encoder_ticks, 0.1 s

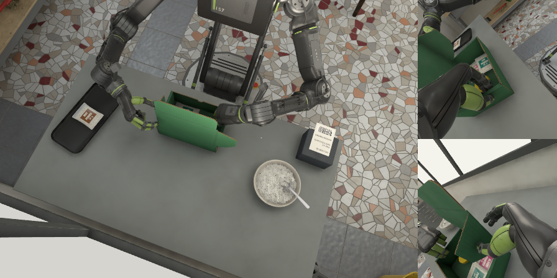R joints 47 35 -26 83 97 -62 28, 569 -117 163, -21 88 -41, 97 24 0, 46, tips 15 16 124, 24 77 125, 6 77 125, -9 40 66, -21 39 59. L joints 56 35 -43 97 89 -89 -41, 461 110 78, 0 -1 -100, 1 100 -1, 4, tips 15 -36 124, 23 -56 126, 6 -55 125, -10 -43 56, -22 -42 51. Torso joints 330. Base. Camera 893 154 1134, -30 -7 -95, -34 94 4
2584,2442,1754,2996,3148,1338,2364,46,15,16,124,24,77,125,6,77,125,-9,40,66,-21,39,59,2686,2442,1564,3151,3058,1037,1586,4,15,-36,124,23,-56,126,6,-55,125,-10,-43,56,-22,-42,51,330,0,0,2048

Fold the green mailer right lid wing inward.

2600,2416,1744,2967,3163,1313,2327,44,15,21,124,24,76,125,6,76,125,-9,41,65,-21,39,59,2685,2442,1564,3151,3058,1037,1586,0,16,-60,114,21,-44,121,5,-46,119,-10,-43,56,-22,-42,51,330,0,0,2048
